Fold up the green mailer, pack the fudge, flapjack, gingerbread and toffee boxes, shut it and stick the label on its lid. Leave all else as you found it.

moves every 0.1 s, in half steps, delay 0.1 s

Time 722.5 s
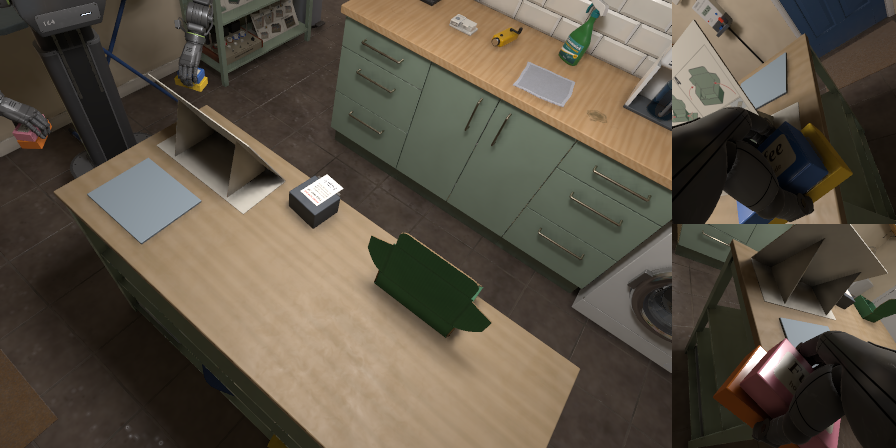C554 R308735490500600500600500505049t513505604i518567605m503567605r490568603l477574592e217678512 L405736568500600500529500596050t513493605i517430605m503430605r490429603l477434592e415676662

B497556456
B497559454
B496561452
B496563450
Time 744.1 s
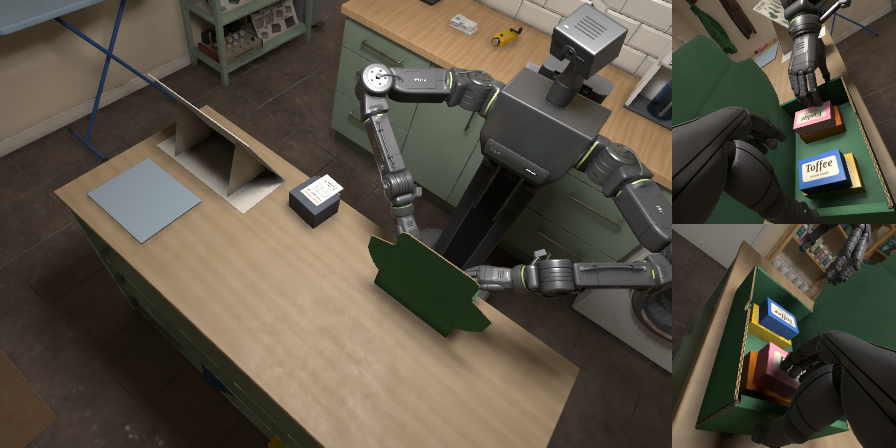C554 R584753414501599485545486412059t513504605i517575606m503575605r489575602l477577591e551681504 L621728377490599511597512479074t513504604i518418605m503418605r490417602l477419589e722678371

R502514502 L502428496509452507500
L502430496509452507500
Ri501499500 L500430494509452509500e521462510
L500430494509454509500e519458512
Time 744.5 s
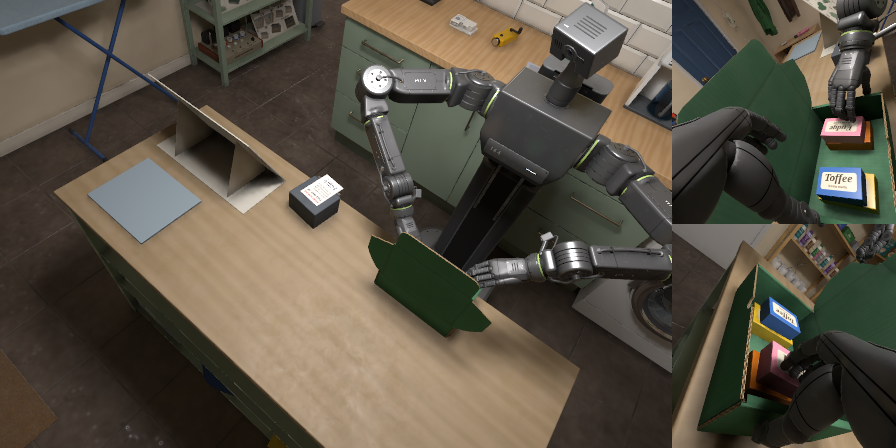C554 R585753414502599483545484412060t513504605i517576605m503576605r489575602l477577591e551681504 L621716376483598513598517505074t513504604i518418605m503418605r490417602l477419589e726672372

L502430494509454509500e517460511
Ri501498500m500499501 L500430496509454509500
L497432494509452509500
L489434491511452509500
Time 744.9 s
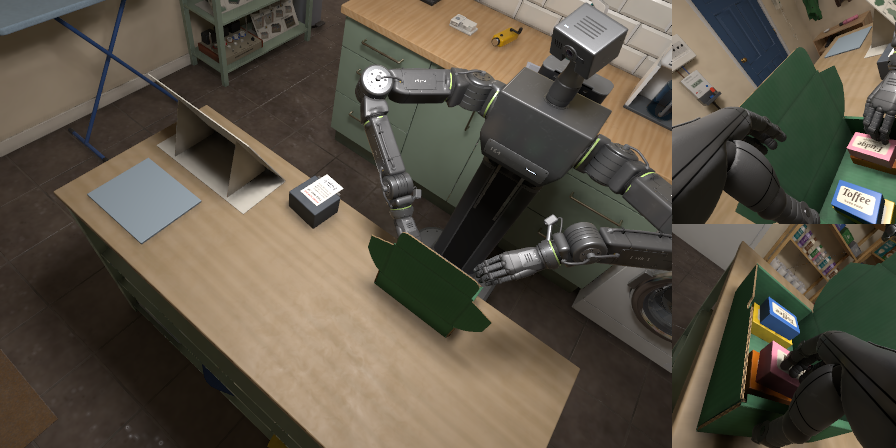C554 R585754414502599483544484412059t513504605i517576605m503575605r489575602l477577591e551681504 L621705375475596512593520531074t513504604i518418605m503418605r490417602l477419589e729666374

L477440484511454509500
Ri502498501 L470444479513454511500
L464448477513454511500
L462448477513456511500
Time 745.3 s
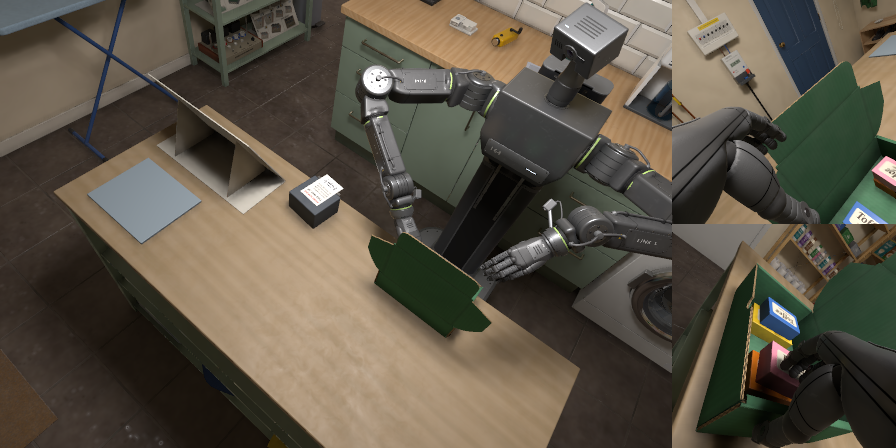C554 R585754414502599483544484412059t513504605i517576605m504575605r489575602l477577591e551681504 L617695372467594511580521555074t513504604i518418605m503418605r490417602l477419589e725662374

Ri501497500 L458456473511460511500
Rm500499501 L455464466509464509500
L445482455505476506500e440484497
Rm500499502 L440498447e438490497
